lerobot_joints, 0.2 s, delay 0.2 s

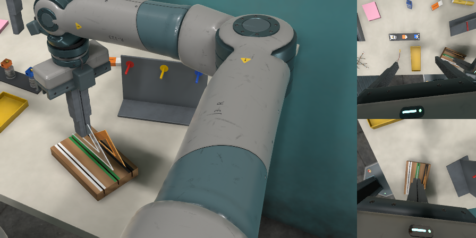R joints 86 4 -96 85 -92 86 21, 581 77 88, -3 -4 -100, 87 -49 0, 1. L joints 95 45 -85 90 -87 98 -134, 657 302 237, 0 0 -100, 0 -100 0, 128. Torso joints 706. Camera -37 -295 789, 69 20 -69, 31 -95 3
{"right_j1.pos": 86.5, "right_j2.pos": 4.2, "right_j3.pos": -96.3, "right_j4.pos": 85.0, "right_j5.pos": -92.1, "right_j6.pos": 85.7, "right_j7.pos": 20.7, "right_grip.pos": 1, "left_j1.pos": 94.5, "left_j2.pos": 44.6, "left_j3.pos": -84.9, "left_j4.pos": 90.2, "left_j5.pos": -86.9, "left_j6.pos": 98.2, "left_j7.pos": -134.1, "left_grip.pos": 100, "t1.pos": 705.8}

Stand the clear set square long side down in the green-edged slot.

{"right_j1.pos": 85.6, "right_j2.pos": 4.2, "right_j3.pos": -96.8, "right_j4.pos": 84.9, "right_j5.pos": -93.0, "right_j6.pos": 84.9, "right_j7.pos": 20.7, "right_grip.pos": 0, "left_j1.pos": 94.5, "left_j2.pos": 44.6, "left_j3.pos": -84.9, "left_j4.pos": 90.2, "left_j5.pos": -86.9, "left_j6.pos": 98.2, "left_j7.pos": -134.1, "left_grip.pos": 100, "t1.pos": 705.8}
